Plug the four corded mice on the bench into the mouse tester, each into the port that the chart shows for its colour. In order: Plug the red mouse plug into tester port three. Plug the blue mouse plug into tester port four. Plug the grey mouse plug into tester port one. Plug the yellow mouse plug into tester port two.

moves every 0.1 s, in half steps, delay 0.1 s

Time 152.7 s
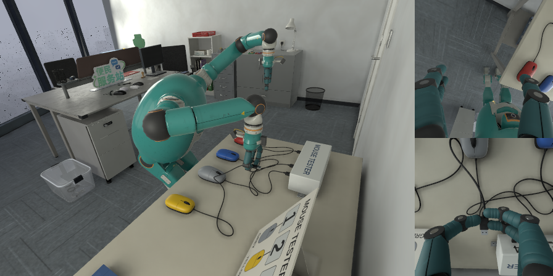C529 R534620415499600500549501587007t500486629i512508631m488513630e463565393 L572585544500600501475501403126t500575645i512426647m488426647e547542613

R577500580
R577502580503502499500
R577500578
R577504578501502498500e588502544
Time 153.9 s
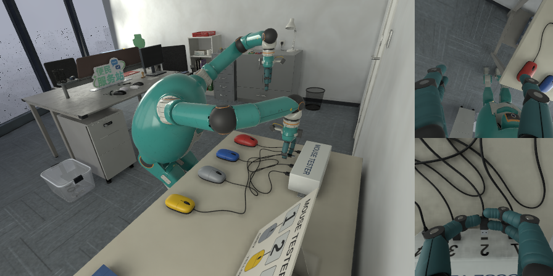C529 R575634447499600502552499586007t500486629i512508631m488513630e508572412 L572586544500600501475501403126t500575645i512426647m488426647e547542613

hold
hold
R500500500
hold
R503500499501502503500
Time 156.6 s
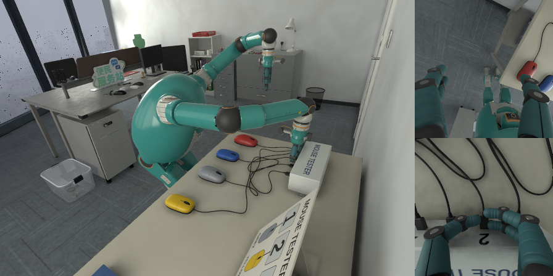C529 R581635442496600502552501585007t500486629i512508631m488513631e513574416 L572585545500600501475501403126t500575645i512426647m488426647e547542613

R497500501
hold
R497500501
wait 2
Rt500513492i500489493m500488494
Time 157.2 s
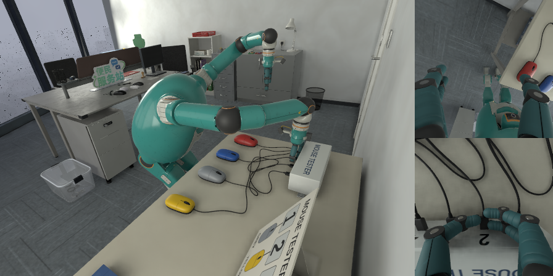C529 R581635443496600501552501585007t500487629i512508631m488513631e513574415 L572586544500600501475501403126t500575645i512426647m488426647e547542613

Rt500505496i500498496m500495496
Rt500496499i500508499m500503499
Rt500493501i500511500m500506500
Rt500492501i500513501m500506500
Ri500507501
Rt500498500
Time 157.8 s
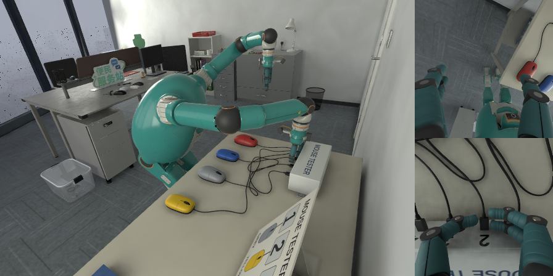C529 R581635443496600502552501585019t500481629i512517630m488518630e513574416 L572585544500600501475501403126t500575645i512426647m488426647e547542613

hold
R500494500t500501500
R497484501
R492468505m500499500e494478498 Le501500498
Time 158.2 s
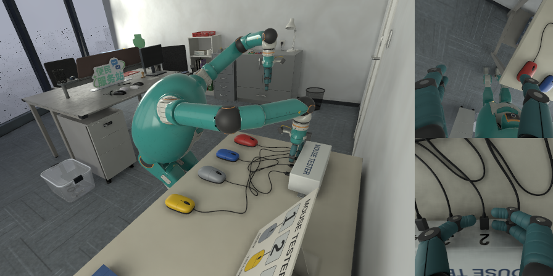C529 R581634443496600502552501585024t500479629i512520631m488520630e513574415 L572586544500600501475501403126t500575645i512426647m488426647e547542613

R484452509
R477446515
R471450519
R475466514
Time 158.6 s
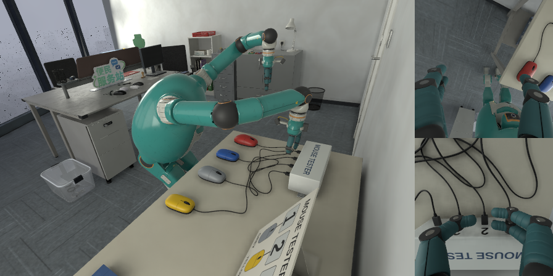C529 R577624445496600502552501585023t500479630i512520631m488519630e510569414 L572585544500600501475501403126t500575645i512426647m488426647e547542613

hold
hold
hold
R500500500
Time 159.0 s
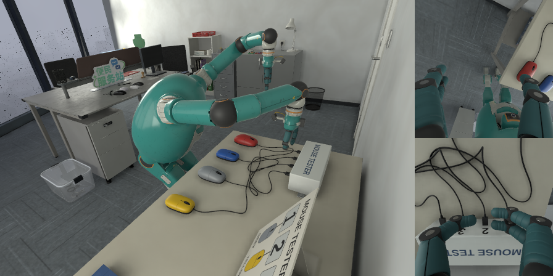C529 R574621447496600502552501585023t500479630i512520631m488519630e509567413 L572586544500600501475501403126t500575645i512426647m488426647e547542613

R497498501t500496500i500504500m500505500
R483490506t500487501i500513500m500513501
R465478513t500484507i500520512m500521512
R449466517t500482513i500516513m500517513
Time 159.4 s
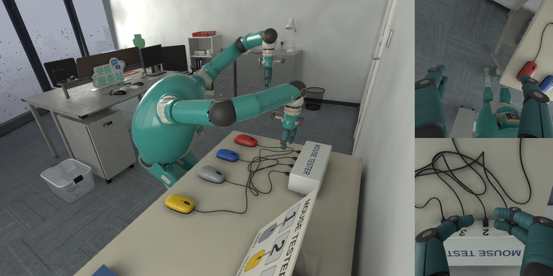C529 R572620447496600502552501585037t500473630i512526631m488526631e508567413 L572586544500600501475501403126t500575645i512426647m488426647e547542613

R437460521t500487512e463470480
R426456526i500506505m500505505
R424454527t500498503
R431458523t500499501
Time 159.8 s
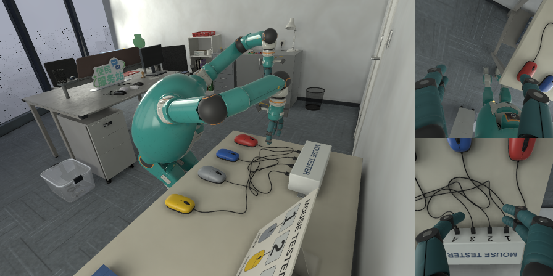C529 R558611453496600501552501585068t500457643i512541644m488542644e500561408 L572586544500600501475501403126t500575645i512426647m488426647e547542613

R444464519t500501500m500501501
R458476514t500499499
R472482511
R485492505t500499500
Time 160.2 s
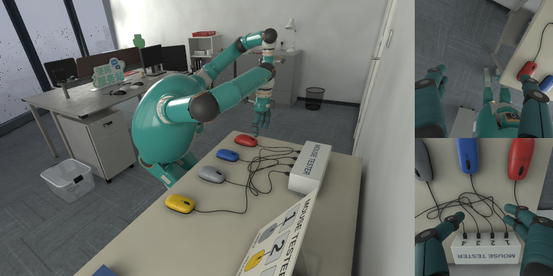C529 R546604456496600501552501585070t500457644i512543645m488543645e494558405 L572585544500600501475501403126t500575645i512426647m488426647e547542613

hold
hold
hold
hold
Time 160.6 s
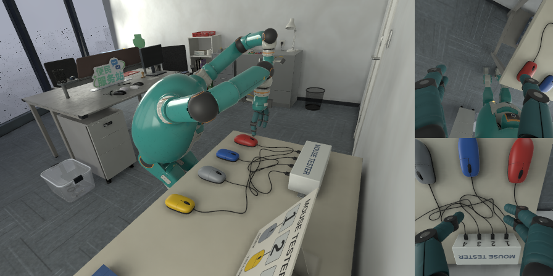C529 R545604457496600502552501585071t500456644i512543645m488543645e493558405 L572586544500600501475501403126t500575645i512426647m488426647e547542613

hold
hold
hold
hold
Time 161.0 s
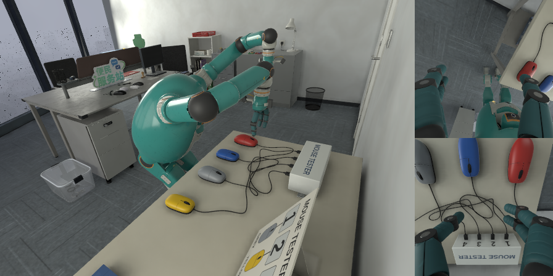C529 R545604457496600502552501585071t500456644i512543645m488543645e493558405 L572585544500600501475501403126t500575645i512426647m488426647e547542613

hold
hold
